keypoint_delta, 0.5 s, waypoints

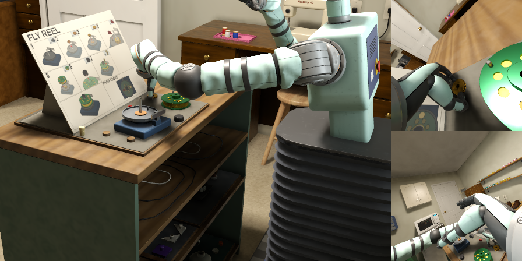R 164 269 1652, -9 14 -99, -92 -40 3, 81, tips 13 -10 103, 18 89 104, 3 90 105. L -130 591 1615, 1 100 0, 1 0 -100, 17, tips 13 -18 90, 14 -59 91, 5 -36 59. Camera 601, 1 40 92, 100 -3 0

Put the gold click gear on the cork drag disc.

R500500500500500500500500500 L500485499500499515500499485t500496499i500505499m500500495
